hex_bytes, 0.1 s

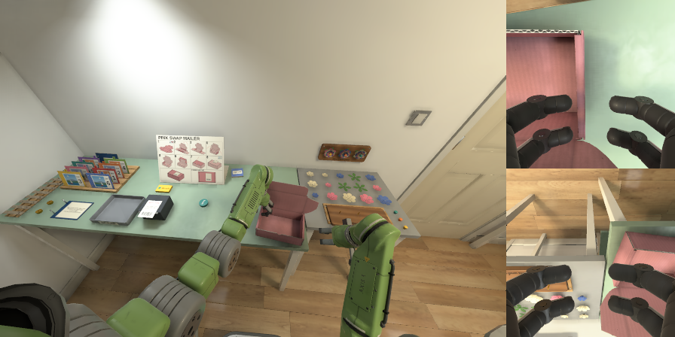R 305 619 310, 2 91 41, -100 0 7, 34, tips 18 -25 130, 18 25 131, -18 25 131, -18 -25 131. L 24 703 490, -3 100 4, -97 -4 26, 35, tips 18 25 131, 18 -26 131, -18 -26 131, -18 25 131. Base. Camera 789, 0 66 76, 100 0 0

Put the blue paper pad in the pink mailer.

80B8017F8800800800BAA8008008008008008008008008008008008008098067F4800800800BA4800800800800800800800800800800800800800800800
